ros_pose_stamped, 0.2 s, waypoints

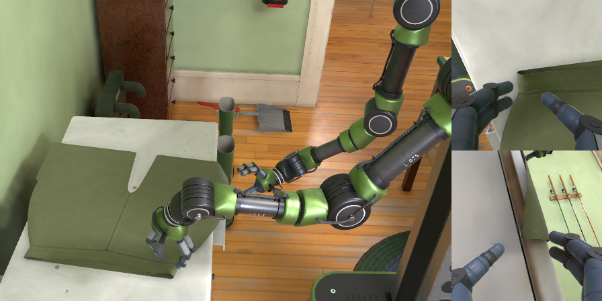R 549 -169 774, 82 46 35, -30 -17 94, 59, tips 0 -39 145, 12 37 146, -12 37 146. L 734 275 904, 0 0 -100, 94 -35 0, 37, tips 0 28 145, 12 -26 147, -12 -26 147. Base. Camera 635 1159 1929, -2 -79 -61, -100 0 4
right_pose: {position: {x: 0.5490, y: -0.1686, z: 0.7744}, orientation: {x: 0.289, y: 0.493, z: 0.709, w: 0.412}}
right_gripper: {position: 0.0593}
right_thumb: {thumb_x: 0.0000, thumb_y: -0.0390, thumb_z: 0.1453}
right_index: {index_x: 0.0115, index_y: 0.0374, index_z: 0.1462}
right_middle: {middle_x: -0.0115, middle_y: 0.0374, middle_z: 0.1462}
left_pose: {position: {x: 0.7336, y: 0.2753, z: 0.9038}, orientation: {x: 0.821, y: 0.571, z: 0.002, w: 0.000}}
left_gripper: {position: 0.0373}
left_thumb: {thumb_x: 0.0000, thumb_y: 0.0281, thumb_z: 0.1455}
left_index: {index_x: 0.0115, index_y: -0.0264, index_z: 0.1465}
left_middle: {middle_x: -0.0115, middle_y: -0.0264, middle_z: 0.1465}
base: {forward: 0.0000, left: 0.0000, turn_left: 0.000}

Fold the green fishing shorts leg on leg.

right_pose: {position: {x: 0.5702, y: -0.1513, z: 0.7880}, orientation: {x: 0.289, y: 0.495, z: 0.708, w: 0.411}}
right_thumb: {thumb_x: 0.0000, thumb_y: -0.0388, thumb_z: 0.1453}
right_index: {index_x: 0.0115, index_y: 0.0377, index_z: 0.1462}
right_middle: {middle_x: -0.0115, middle_y: 0.0377, middle_z: 0.1462}
left_pose: {position: {x: 0.7335, y: 0.2757, z: 0.8927}, orientation: {x: 0.822, y: 0.569, z: 0.002, w: -0.001}}
left_gripper: {position: 0.0379}
left_thumb: {thumb_x: 0.0000, thumb_y: 0.0286, thumb_z: 0.1462}
left_index: {index_x: 0.0115, index_y: -0.0267, index_z: 0.1466}
left_middle: {middle_x: -0.0115, middle_y: -0.0267, middle_z: 0.1466}
base: {forward: 0.0003, left: 0.0001, turn_left: 0.000}
